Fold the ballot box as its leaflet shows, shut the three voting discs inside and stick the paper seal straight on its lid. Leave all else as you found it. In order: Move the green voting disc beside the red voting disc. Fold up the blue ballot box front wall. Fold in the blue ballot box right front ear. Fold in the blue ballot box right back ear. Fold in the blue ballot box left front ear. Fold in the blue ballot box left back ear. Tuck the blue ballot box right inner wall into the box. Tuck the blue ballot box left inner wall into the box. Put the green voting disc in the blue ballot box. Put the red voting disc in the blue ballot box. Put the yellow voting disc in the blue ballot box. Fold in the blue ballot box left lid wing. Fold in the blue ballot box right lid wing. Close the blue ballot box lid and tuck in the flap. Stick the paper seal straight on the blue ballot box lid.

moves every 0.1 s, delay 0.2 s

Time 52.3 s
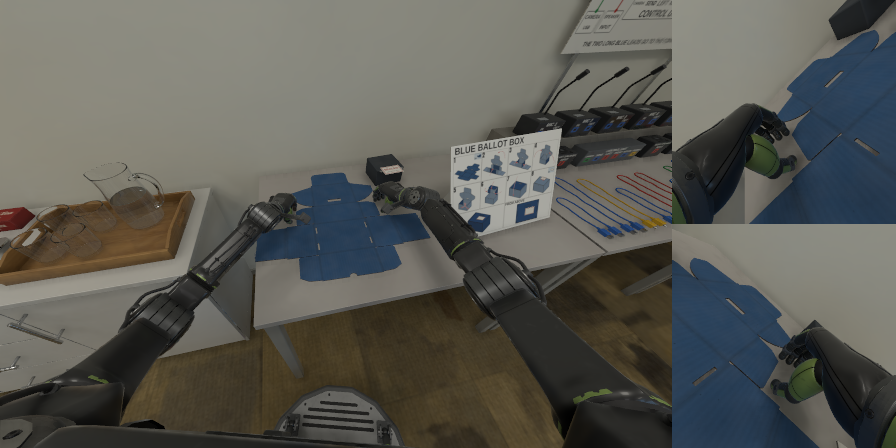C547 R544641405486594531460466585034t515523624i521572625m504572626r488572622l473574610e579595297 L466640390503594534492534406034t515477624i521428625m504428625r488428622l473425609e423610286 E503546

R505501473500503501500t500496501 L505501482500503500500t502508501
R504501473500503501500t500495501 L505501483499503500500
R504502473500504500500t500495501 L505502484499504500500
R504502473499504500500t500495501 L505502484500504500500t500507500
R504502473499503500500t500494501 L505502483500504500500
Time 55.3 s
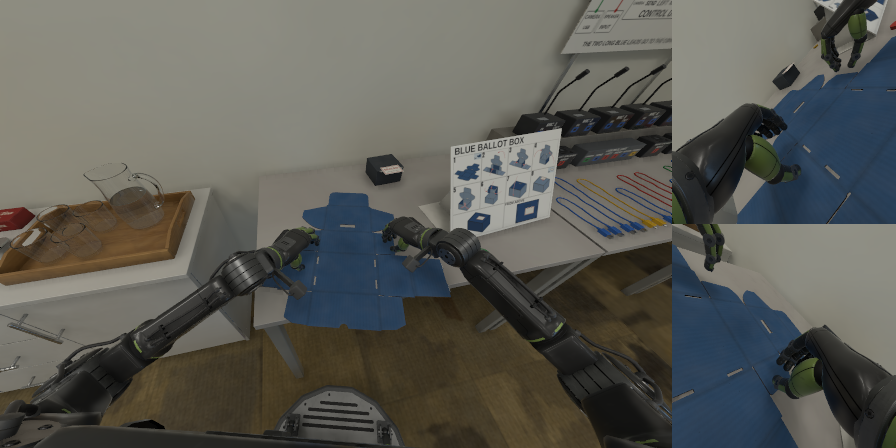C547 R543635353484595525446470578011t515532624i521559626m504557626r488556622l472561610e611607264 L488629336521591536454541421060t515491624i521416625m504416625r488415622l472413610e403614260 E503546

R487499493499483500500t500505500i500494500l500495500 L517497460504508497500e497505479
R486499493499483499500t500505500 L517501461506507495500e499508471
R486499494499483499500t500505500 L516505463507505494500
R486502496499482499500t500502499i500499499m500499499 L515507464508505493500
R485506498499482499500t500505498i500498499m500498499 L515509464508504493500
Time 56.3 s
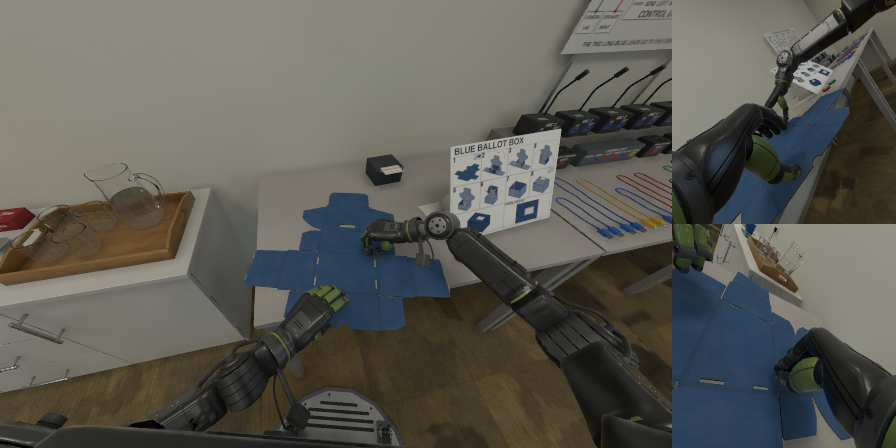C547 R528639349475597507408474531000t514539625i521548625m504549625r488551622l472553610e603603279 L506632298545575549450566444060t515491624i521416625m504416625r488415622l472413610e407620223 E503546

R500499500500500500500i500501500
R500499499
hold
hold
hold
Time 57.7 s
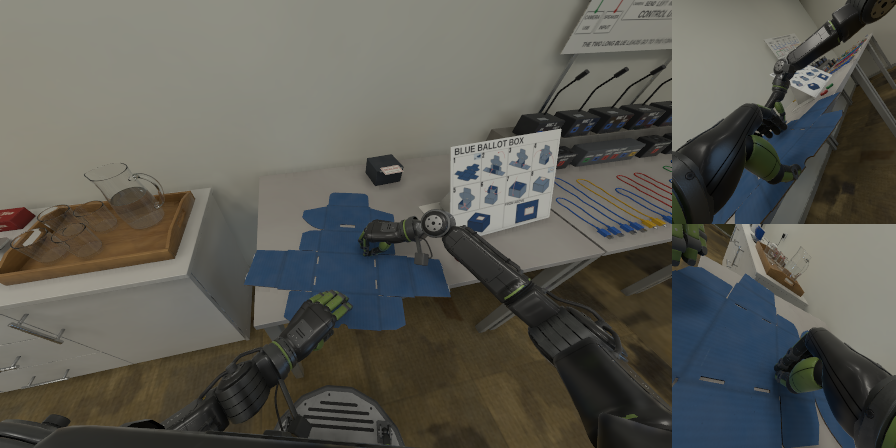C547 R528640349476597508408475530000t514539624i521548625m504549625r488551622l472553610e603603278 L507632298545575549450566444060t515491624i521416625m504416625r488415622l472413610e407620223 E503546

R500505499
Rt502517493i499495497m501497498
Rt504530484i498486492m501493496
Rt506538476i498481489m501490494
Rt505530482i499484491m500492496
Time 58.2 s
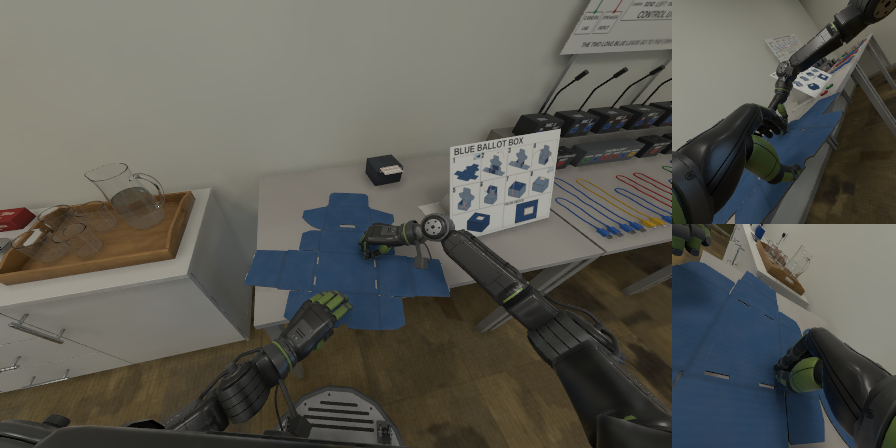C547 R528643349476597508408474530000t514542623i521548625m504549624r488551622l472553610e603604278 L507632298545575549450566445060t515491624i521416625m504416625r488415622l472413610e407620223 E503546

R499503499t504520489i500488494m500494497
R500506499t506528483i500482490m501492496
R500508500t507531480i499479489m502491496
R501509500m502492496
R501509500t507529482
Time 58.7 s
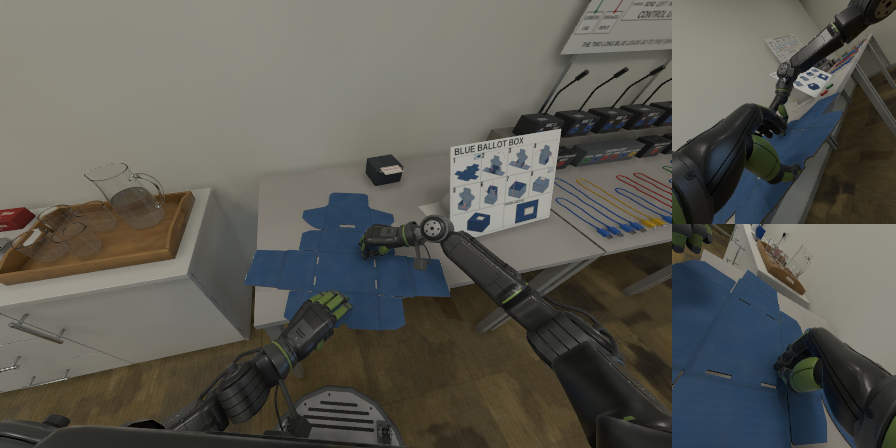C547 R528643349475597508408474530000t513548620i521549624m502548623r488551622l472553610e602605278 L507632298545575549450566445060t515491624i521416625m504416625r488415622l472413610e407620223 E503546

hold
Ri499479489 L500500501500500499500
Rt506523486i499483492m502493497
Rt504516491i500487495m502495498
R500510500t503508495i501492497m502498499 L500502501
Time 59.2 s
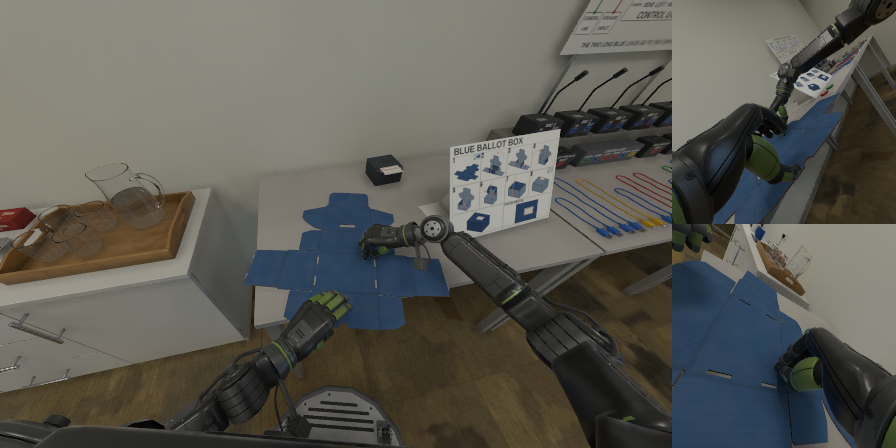C547 R528643349475596508408473530000t513549620i521549625m502548623r488551622l472553610e602605278 L507632298546574549450567445060t515491624i521416625m504416625r488415622l472413610e407620223 E503546

R500511499t501500499i499497500m501500501 L499513501503501498500
R501512497t499489504i497505502m500502502 L498525501506501496500
R502513499t498490504i499505502 L498528505506501496500
Rt499490503 L499522512504500497500
Rt498490502i501504501 L500511520
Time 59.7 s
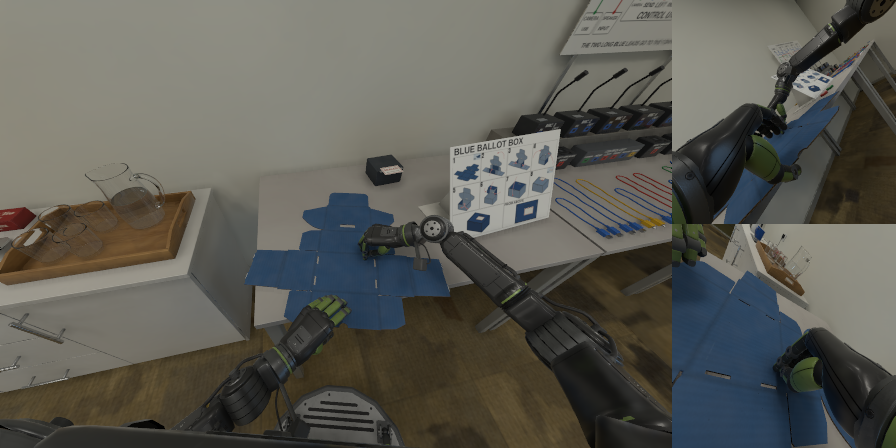C547 R528643349474596509408473529000t514551618i523547625m503549624r488551622l472553610e602605278 L506640299549569553453573450060t515491624i521416625m504416625r488415622l472413610e412621215 E503546

R501513499 L502500524
Ri502505502 L503487519497498502500
Rt497490502m500502502 L503476512495496504500
Ri502506502 L504470512493494506500
Ri503507502 L505471516492493507500t499496500e499503545
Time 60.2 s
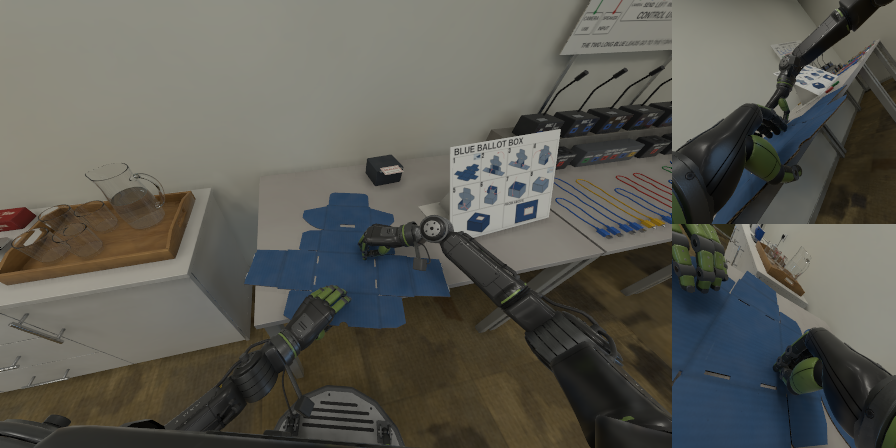C547 R528643349474596509408473530000t514549617i523546624m503548623r488551622l472553610e602605278 L507638307547571553453571447063t516494624i521416625m504416625r488415622l472413610e412624225 E503546

Rt496491502 L505474519492494507500t499495501e507505547
L505476522492494507500t499494501e515507546
R502514498 L506479525491494506500t499494501e522507545
L506482527491494506500t499494500e526504544
L506488529491494506500e527501542
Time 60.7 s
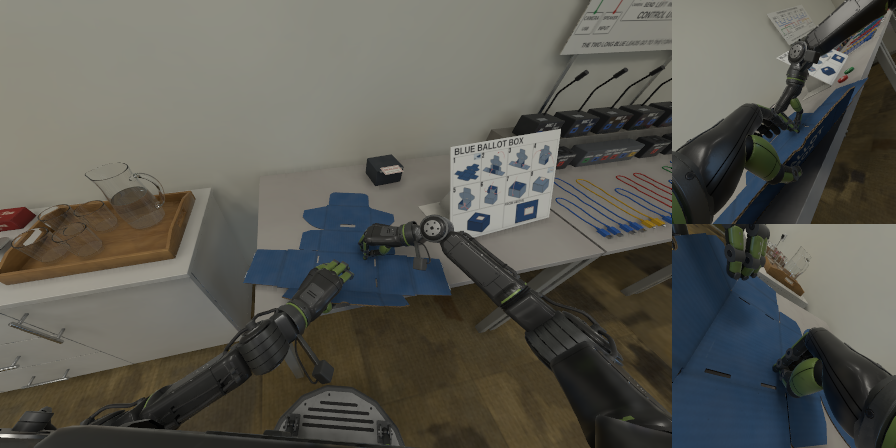C547 R528643349474596509408473530000t514548616i523546624m504547623r488551622l472553610e602605278 L509626317532583546453556432062t515492625i521416625m504416625r488415622l472413610e417626248 E503546

L505492531492494506500t499493500
L504497533492494505500t500491500
L504501532492494505500
L504505531491494505500t500490500
L503510529491494505500t500491500
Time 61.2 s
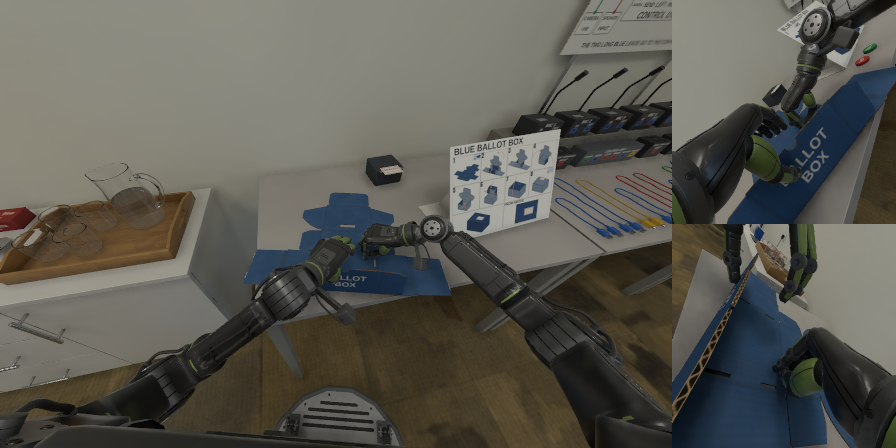C547 R528643349474596509408473530000t514548616i524546624m504547623r488551622l472553610e602605278 L510624331519592535456539419062t514493625i521416625m504416625r488415622l472413610e430626267 E503546

L501515526492494504500
L501518522492494504500
L500519518493495504500
L499522515493496503500
R501514497 L498527513494496503500t500490500
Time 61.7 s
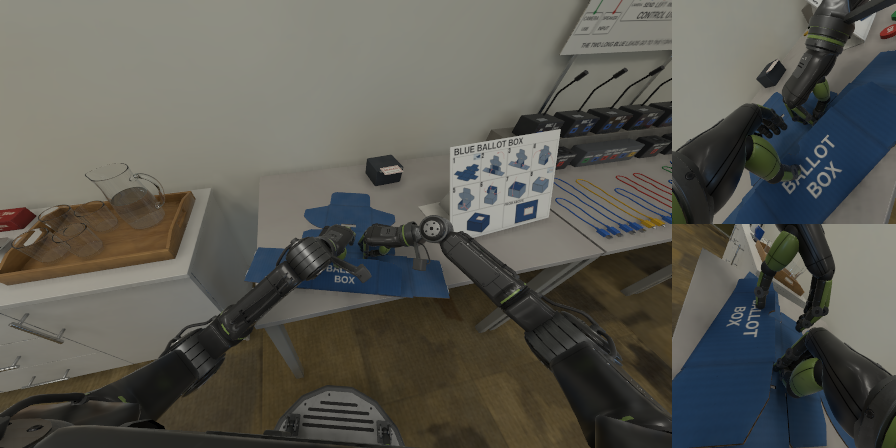C547 R528644350475596509408473529000t514548616i524547624m504547623r488551622l472553610e602605278 L511629342509597522462524411062t515492624i521416625m504416625r488415622l472413610e438624275 E503546

Ri502506502 L497529511496496502500e498499502
R501515497 L496528508498497502500t500486500e492500499
R501516498 Lt502484500
R501516498497500498500 Lt502482500
L495525504504501498500t502481500
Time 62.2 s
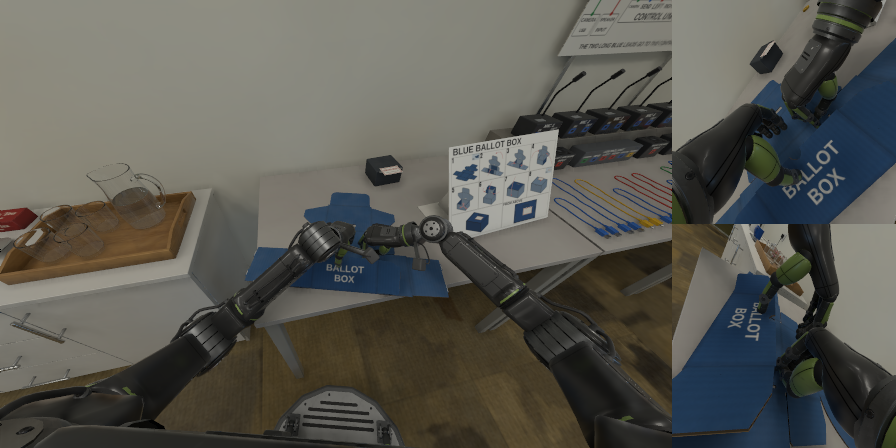C547 R528644351474596510409472530000t514547616i524548625m503548624r488551622l472553610e601605280 L511632347503599511466511407067t514498624i521416625m504416625r488415622l472413610e442620284 E503546

L495516499507503497500t502480500
L495506493511504496500t502478500
L497498488511504495500t502479499
L500492485508503496500
R501515497 L503490480503500499500t502486499
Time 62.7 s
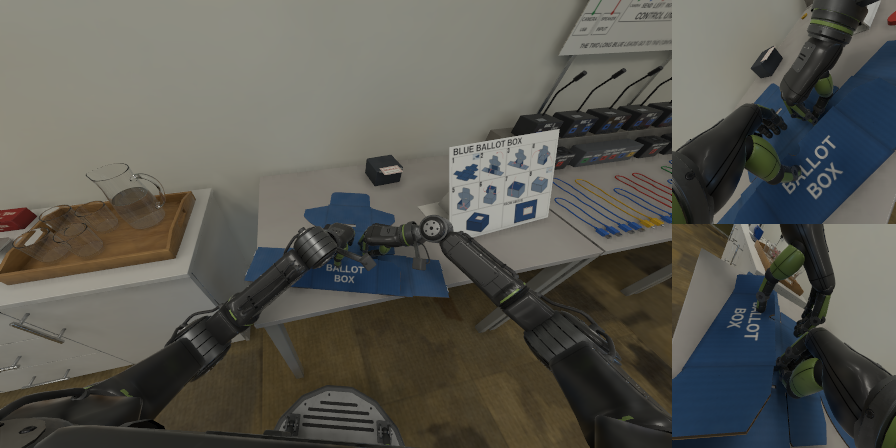C547 R528643350474596509409473530000t514547616i524548625m504548623r488551622l472553610e602605279 L511631343506598517463518409059t515490624i521416625m504416625r488415622l472413610e440621281 E503546

R501514497m500502502 L505492476497498501500t500489499i500505500m500504500r500505500l500503500e505500500
L503498477495497502500t499502501m500505500l500504500e503499502
L500504480496498501500t499507501i500505500r500505500
L499507481497498501500i500505500m500505500r500505500l500503499
L498508482497498501500i500505500m500505500r500505500l500503500
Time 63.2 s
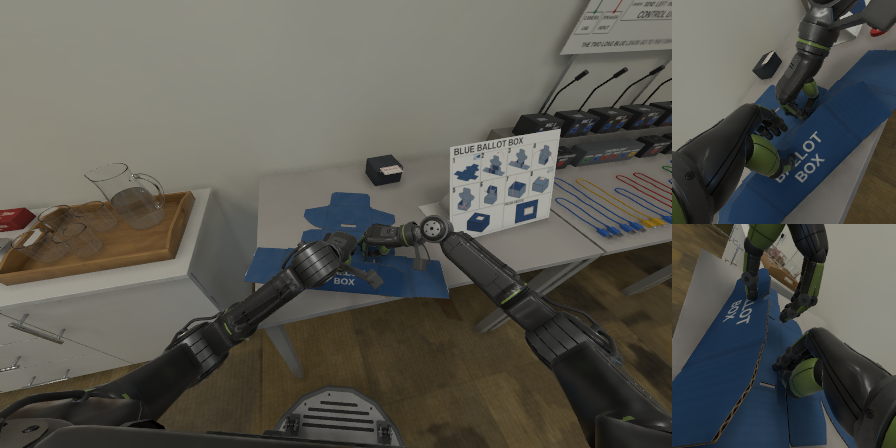C547 R528643349474596509409473530000t514547617i524548625m504548623r488551622l472553610e602605278 L512628330505599515465516408043t515478624i521420625m504420625r488420622l472417610e439623277 E503546

L499508483497499501500i500505500r500505500l500504500
L498508484497499501500t500501500i500505500m500504500r500505500l500505500
L499504490498499501500i500505500m500504500r500505500
Rm500501501 L499502496i500505500m500504500r500505500l500504500
Li500505500m500504500r500505500l500505500
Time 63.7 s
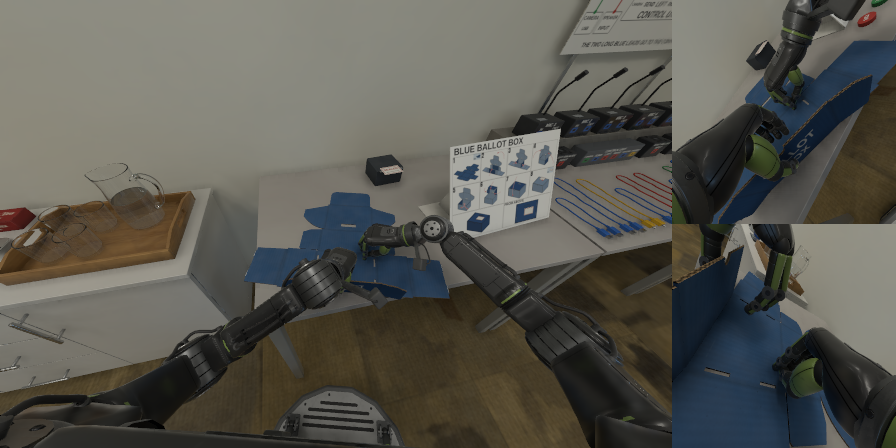C547 R528644349475596509408473530000t514547617i524548625m504548623r488551622l472553610e602605278 L511632322503599510468511406040t515482624i521428625m504427625r488428622l472424609e439626272 E503546

Li500505500m500504500r500505500l500505500
Li500505500m500504500r500505500l500505500
Li500505500m500504500r500505500l500505500
L500500501i500505500m500504500r500505500l500505500
L500500502i500505500m500504500r500505500l500505500
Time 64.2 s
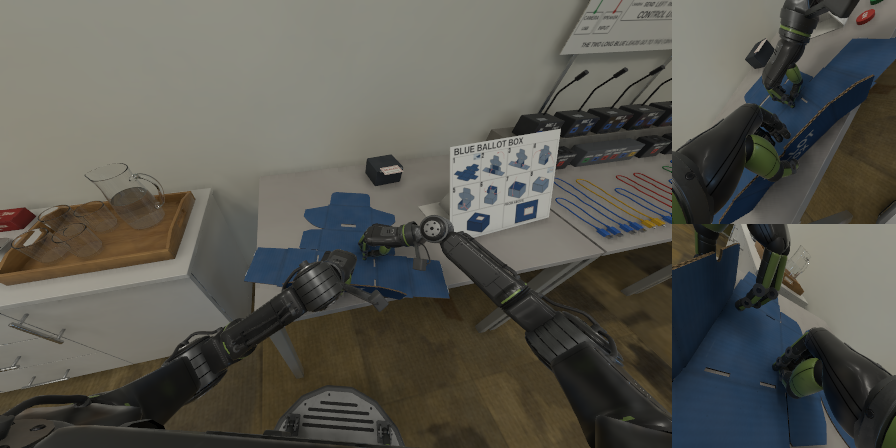C547 R528644349474596509409473530000t514547616i524548625m504548623r488551622l472553610e602605278 L511632322503599510468510406033t515483624i521436625m504433625r488436622l472431609e439626272 E503546

Li500505500m500504500r500505500l500505500
L499500501i500506500m500504500r500505500l500505500
Li500506500m500504500r500506500l500505500
Li500506500m500504500r500506500l500505500
Li500506500m500504500r500506500l500506500
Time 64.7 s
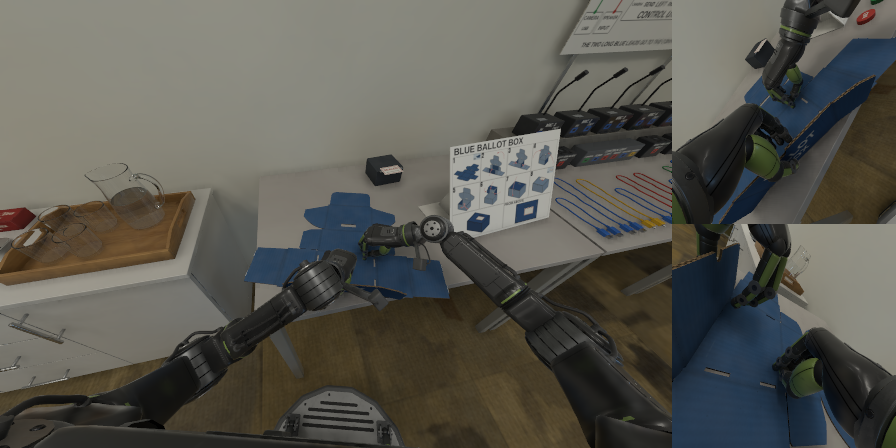C547 R528644349474596509409473530000t514547616i524548625m504548623r488551622l472553610e602605278 L511632322503599510468510406027t515483624i521443626m504439625r488443622l472438609e439626272 E503546

Lm500504500l500506500
Lm500505500l501505500
Lm500505500
Lm500505500
Lt500486498i500504498m500501499
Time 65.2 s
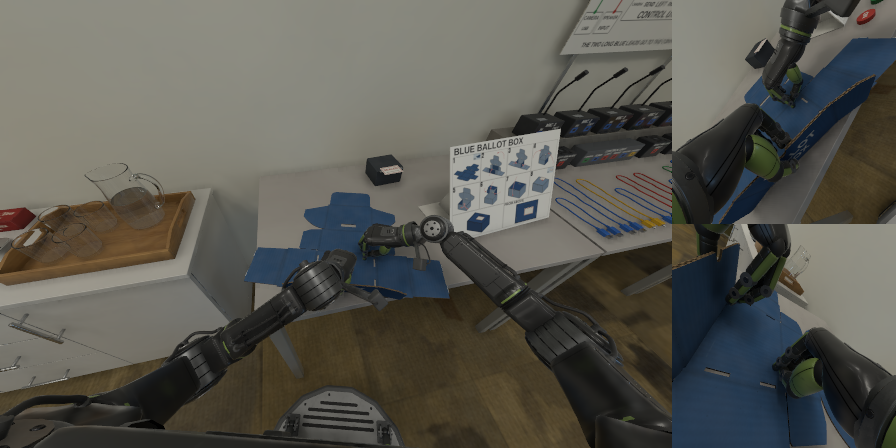C547 R528644349474596509409473530000t514547616i524548625m504548623r488551622l472553610e602605278 L511632322503599510468510406020t515483624i521450626m504446625r488449622l473447609e439626272 E503546

Lt500492500i500499500m500502500
Lt500494500i500501500m499500500r500501500l500501500
Lt502483496i499507497m500504498r500504500l500504500
Lt504468488i498517492m501508496
Lt505460482i498520489m501510495
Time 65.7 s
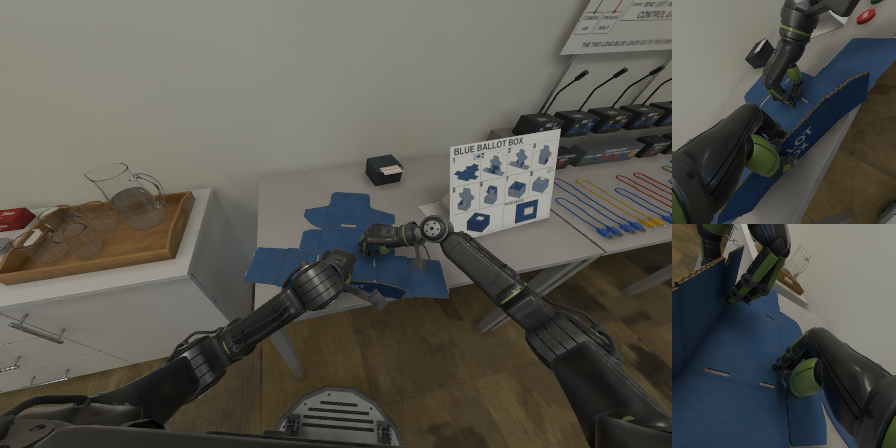C547 R528644349474596509409473530000t514547616i524548625m504548623r488551622l472553610e602605278 L511632322503599510468510406007t515473624i521453624m504450625r488451622l473448609e439626272 E503546

Lt503470486i498518490m500506497
Lt504469484i497522487m500504497
Lt503469485
L501502502t504465483i497525485m502509496
L501505505m502509497
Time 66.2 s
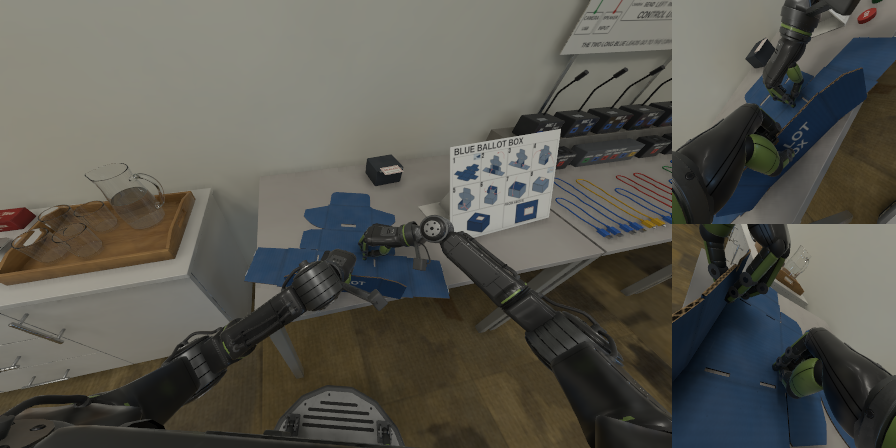C547 R528644349475596509409473530000t514547616i524548625m504548623r488551622l472553610e602605278 L511632322503599510468510406000t516466622i521453624m504455622r488453622l473451609e439626272 E503546

L501507505
L501508502
hold
L501508500
Lt503466483i497526485m502509494
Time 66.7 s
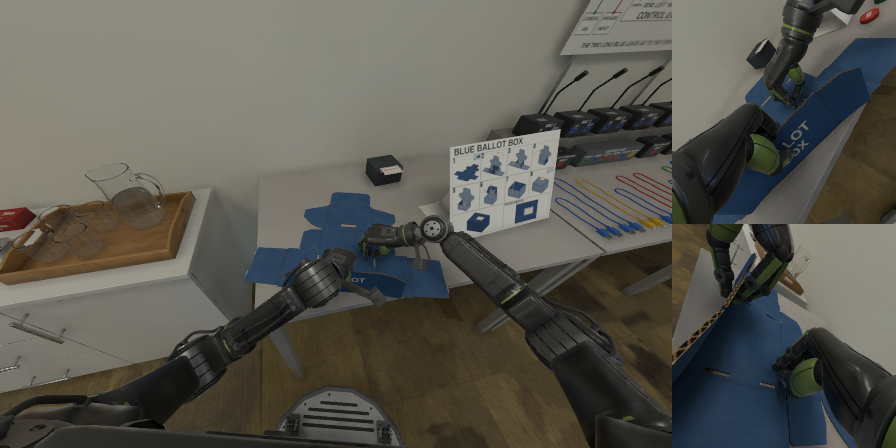C547 R528644350475596509409473530000t514547616i524548625m504548623r488551622l472553610e602605278 L511632324503599511468511406000t516465622i521453625m504456623r488453622l473451609e439625273 E503546

hold
R500500501500500500500
R501495500499500499500t496488504i502511503m499508503r499507501l499505501 L501509500
R501488498499500499500t496472505i503524503m499525504r499524503l497520502 Lt504464482i497523488m501508496
R504482496498502501500t496457504i501538501m497541503r499534501l499536499
R508480496497506504500t500464501i499534499m501532500r500533499l501531498
R513484495495510507500t501476499i498524498r501520498l501519496
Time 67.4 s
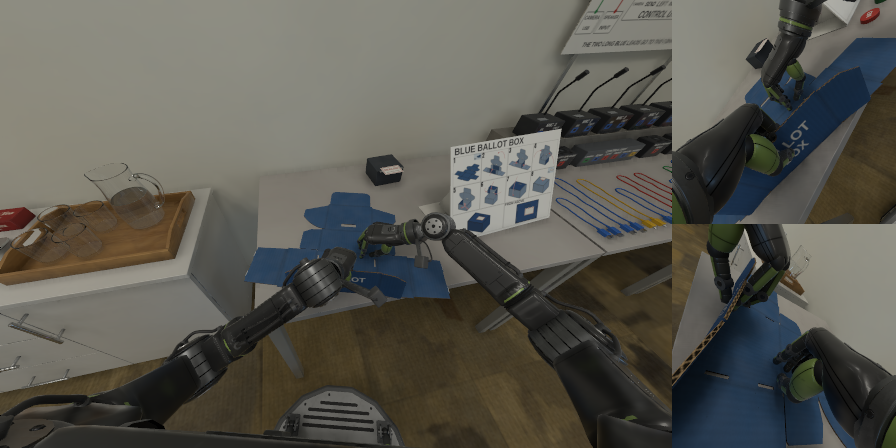C547 R528640348475597508408474531021t511528621i527565629m503564627r486566624l470566612e603604278 L511632324503599510468511406000t516466622i521453625m504456623r488453622l473451609e440625272 E503546

R516489494494513509500t502490500i497515497m502510498r501512498l502509497 L500508499
R517492494493514510500t502498501i497511498r501505499
R517492494493514510500t502501501l501505498
R517492494494514510500t502501501
R517492493494515510500
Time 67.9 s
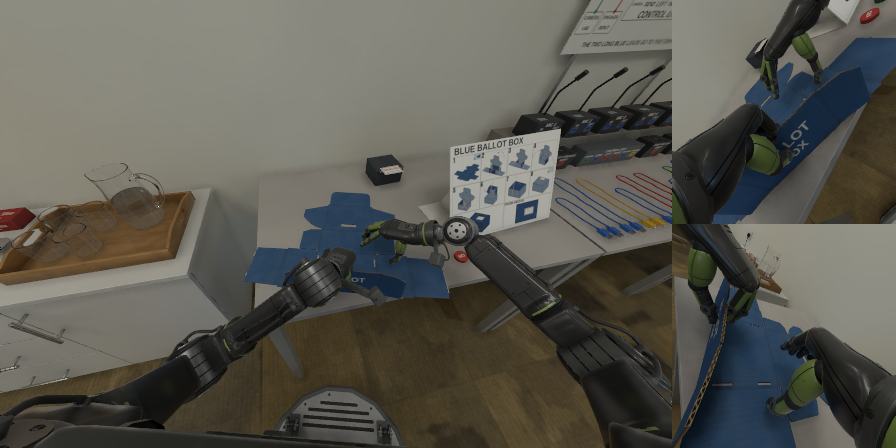C547 R536633345462592504424466555082t513498623i523596627m504594626r488594622l472595607e612604268 L511632324503599510468511406000t516465622i521453625m505456624r488453622l473451609e439625272 E503546

R516492493493515510500i499501499
R516492493493514510500
R516492493493514510500
R516492493494514510500t501501501i500502498
R516492493494514510500i500503498
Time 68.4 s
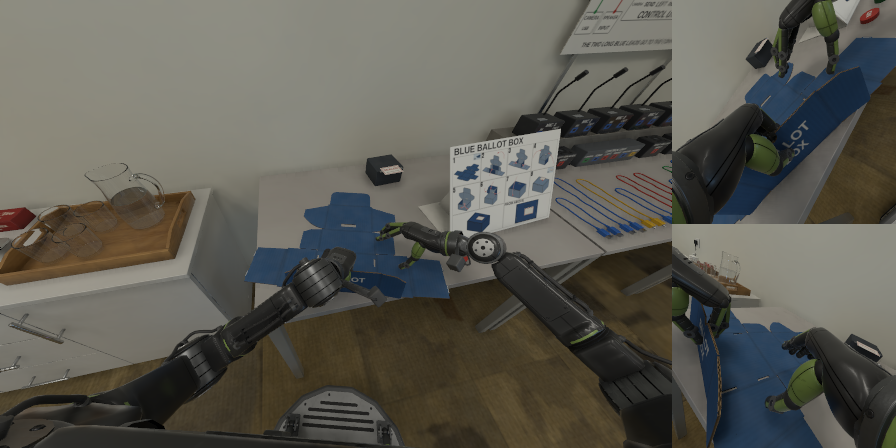C547 R545628342447584506449462577081t514499623i521595627m504594626r488595622l472595607e620602256 L511632324503599510468511406000t516465622i521453625m505456624r488453622l473451609e439625273 E503546

R516493493493514509500i500504498
R516493493493514509500i500504498
R516492493493514510500i500504498e513486481
R516492493494514510500i500504498
R515493493494514510500i500504498
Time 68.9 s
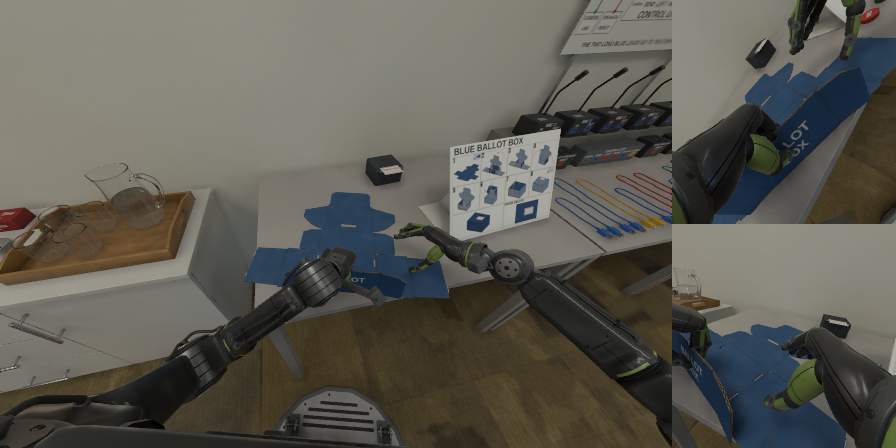C547 R553624338435575513479466592079t515499624i521593628m504594626r488595622l472595607e627597245 L511632324503599510468511406000t516465622i521453625m505456624r488453622l473451609e439625273 E503546

R514493492493513510500i500505498
R513493490492512510500i500505498
R510496483491508512500i500505498
R505499473490502514500i500504498
R503501468489499514500i500504498e511474480
